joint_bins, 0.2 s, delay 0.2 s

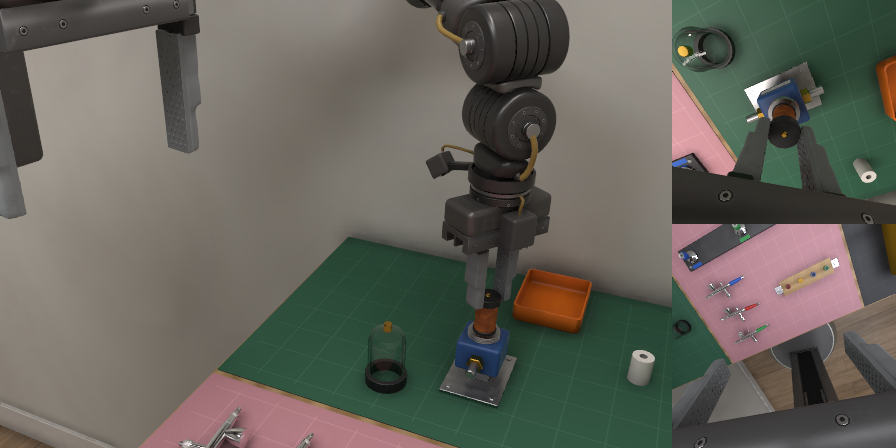R joints 148 -10 -131 96 -29 51 -156, 456 31 404, 0 0 -100, 0 -100 0, 110. L joints 96 56 -113 90 -72 3 99, 515 465 120, 1 0 -100, 42 91 0, 28. Torso joints 797. Camera 797 -192 553, -54 71 -45, 79 61 0

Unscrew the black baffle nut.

128 128 128 128 128 128 128 255 126 128 132 129 126 125 197 39 129
